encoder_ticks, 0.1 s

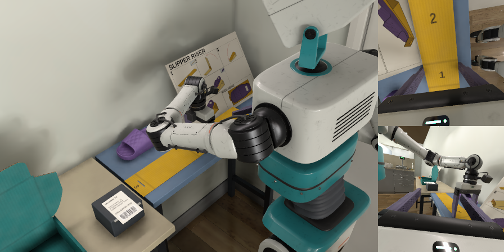R joints -24 18 0 123 -77 62 -82, 325 -46 148, 31 95 0, 95 -31 0, 128. L joints 67 13 -80 77 -111 85 -25, 494 17 18, 1 -7 -100, -100 -7 0, 111. Torso joints 401. Base. Camera -398 766 964, 63 -49 -60, -65 -76 -6
1776,2257,2044,3448,1170,2754,1120,128,2812,2196,1137,2919,785,3016,1769,111,401,0,0,2048

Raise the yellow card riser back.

1776,2257,2044,3448,1169,2754,1121,128,2786,2266,1181,2980,817,2960,1739,100,401,0,0,2048
